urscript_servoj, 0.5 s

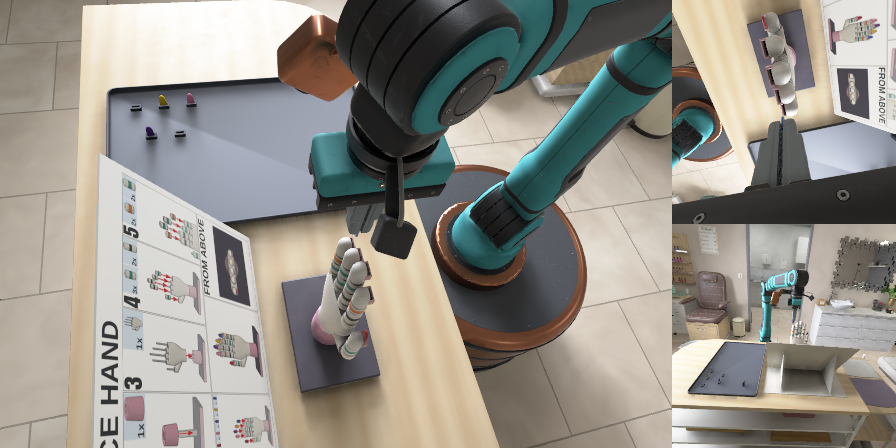R joints -20 -1 81 0 100 113, 593 189 290, 0 0 -100, 100 -5 0, 1. Camera 723 382 692, -23 -42 -88, -96 26 12
servoj([-0.3422, -0.0255, 1.4197, -0.0049, 1.7445, 1.9665])
rq_move(252)

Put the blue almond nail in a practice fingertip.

servoj([-0.3537, -0.0306, 1.4409, -0.0020, 1.7314, 1.9765])
rq_move(255)
